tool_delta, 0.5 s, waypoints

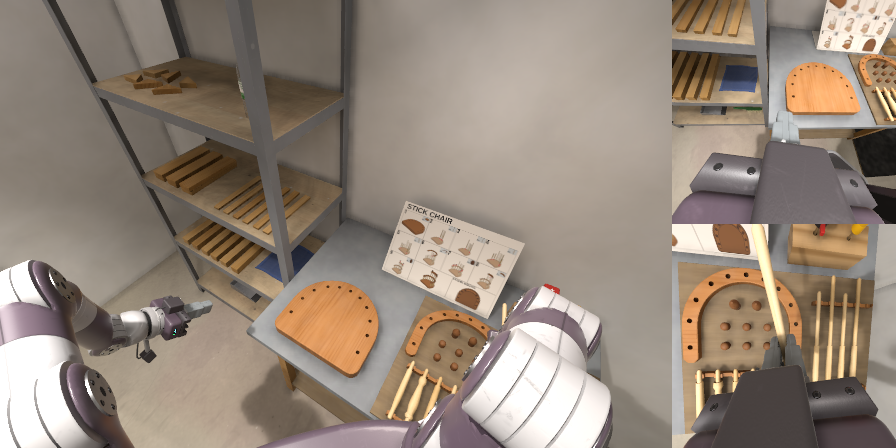R 452 805 360, 32 90 30, 92 -21 -35, 10. L -342 701 424, 53 57 63, 75 3 -66, 0. Base. Camera 1775, 0 69 73, 100 0 0

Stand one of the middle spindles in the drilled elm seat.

R567334441512554478491 L499500499500500500501 B500500500
